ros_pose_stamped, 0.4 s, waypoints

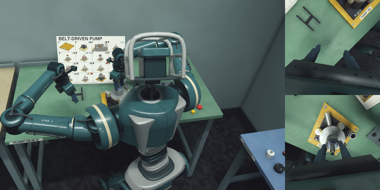R 398 -62 138, 0 -1 -100, 43 -90 1, 40. L 418 208 162, 5 -25 -97, -98 -18 0, 75. Base. Camera -550 465 1082, 59 -44 -68, -54 -84 7
right_pose: {position: {x: 0.3982, y: -0.0616, z: 0.1379}, orientation: {x: 0.976, y: 0.219, z: -0.001, w: 0.004}}
right_gripper: {position: 0.0403}
left_pose: {position: {x: 0.4176, y: 0.2083, z: 0.1622}, orientation: {x: 0.760, y: -0.637, z: 0.100, w: 0.082}}
left_gripper: {position: 0.0750}
base: {forward: 0.0000, left: 0.0000, turn_left: 0.000}

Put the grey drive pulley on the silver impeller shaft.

right_pose: {position: {x: 0.3879, y: -0.0869, z: 0.1927}, orientation: {x: 0.976, y: 0.219, z: -0.001, w: 0.004}}
left_pose: {position: {x: 0.4175, y: 0.2083, z: 0.1623}, orientation: {x: 0.760, y: -0.637, z: 0.100, w: 0.082}}
